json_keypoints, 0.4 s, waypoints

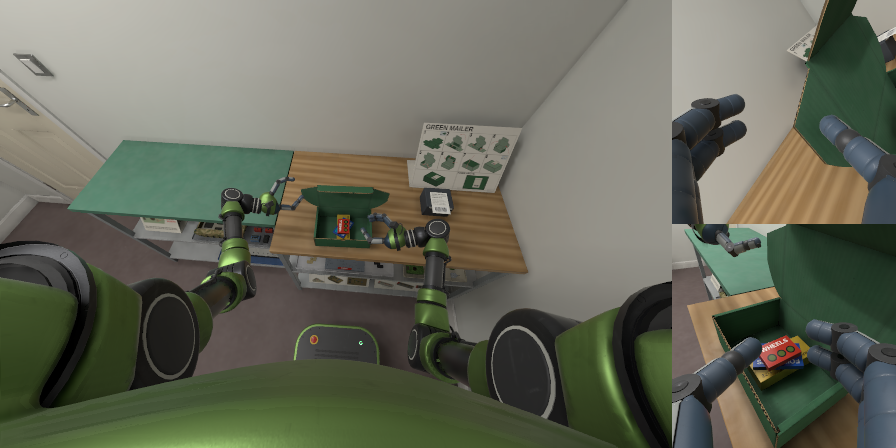R 515 -89 979, 54 79 -29, 84 -52 16, 36, tips 0 -27 146, 12 26 146, -12 26 146. L 637 196 1011, 58 -81 10, -53 -47 -70, 59, tips 0 38 145, 12 -39 147, -12 -38 146. Base. Camera 99 4 1702, 49 3 -87, 7 -100 0
{"right": {"points": [449.8, -183.2, 1014.4, 491.7, -74.4, 974.8, 538.4, -103.2, 983.9], "thumb": [0.0, -26.8, 145.6], "index": [11.5, 25.7, 146.5], "middle": [-11.5, 26.2, 146.4]}, "left": {"points": [568.0, 293.0, 999.0, 616.2, 177.3, 983.0, 658.6, 214.4, 1038.9], "thumb": [0.0, 38.0, 145.1], "index": [11.5, -38.9, 146.5], "middle": [-11.5, -38.0, 146.4]}, "base": [0.0, 0.0, 0.000]}

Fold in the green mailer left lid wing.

{"right": {"points": [526.1, -274.4, 990.4, 587.2, -167.5, 986.6, 628.2, -205.4, 989.1], "thumb": [0.0, -27.0, 145.7], "index": [11.5, 25.7, 146.4], "middle": [-11.5, 26.3, 146.3]}, "left": {"points": [565.0, 298.7, 992.5, 624.8, 190.0, 987.4, 670.3, 233.2, 999.1], "thumb": [0.0, 30.2, 145.1], "index": [11.5, -30.0, 146.5], "middle": [-11.5, -29.4, 146.4]}, "base": [0.0, 0.2, 0.000]}
